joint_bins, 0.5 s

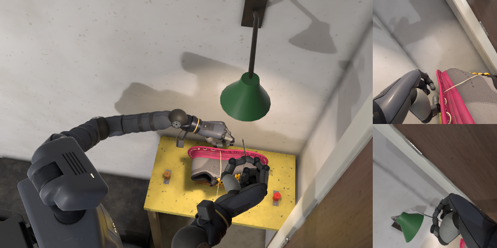R joints 109 54 -35 119 72 -86 131, 428 -180 781, 55 83 -8, 83 -55 -2, 0, tips 16 39 106, 19 51 109, 6 43 69, -10 41 61, -21 39 56. L joints 34 35 -34 96 63 -36 -14, 636 111 209, 39 -39 -83, -65 53 -55, 5, tips 17 -32 106, 18 -62 108, 7 -43 74, -10 -41 66, -22 -39 60. Torso joints 767. Base. Camera 119 -448 1487, 28 47 -83, 87 -50 1

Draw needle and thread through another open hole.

114 114 96 150 119 113 135 0 128 128 128 128 128 128 128 128 128 128 128 128 128 128 128 128 128 128 127 128 129 127 15 128 128 128 128 128 128 128 128 128 128 128 128 128 128 128 129 128 128 128
